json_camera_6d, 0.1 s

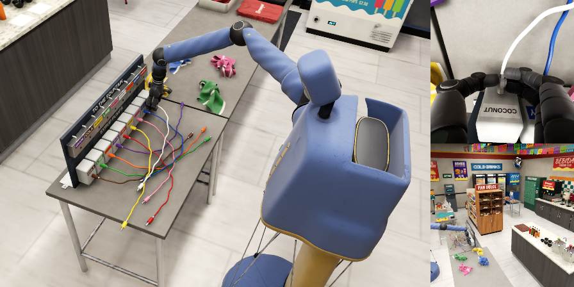R -346 -216 2294, -20 66 72, -33 65 -68, 7, tips 0 -16 158, 15 11 160, -15 16 161. Base. Camera 1547, 8 -70 -71
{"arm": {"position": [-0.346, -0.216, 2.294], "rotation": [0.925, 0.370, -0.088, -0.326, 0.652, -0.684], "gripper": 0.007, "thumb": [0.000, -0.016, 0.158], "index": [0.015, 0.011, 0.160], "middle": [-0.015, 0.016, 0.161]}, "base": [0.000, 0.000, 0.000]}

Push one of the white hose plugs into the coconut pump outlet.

{"arm": {"position": [-0.361, -0.221, 2.296], "rotation": [0.924, 0.373, -0.088, -0.328, 0.650, -0.685], "gripper": 0.000, "thumb": [0.000, 0.008, 0.141], "index": [0.015, -0.011, 0.147], "middle": [-0.015, -0.007, 0.147]}, "base": [0.000, 0.000, 0.000]}
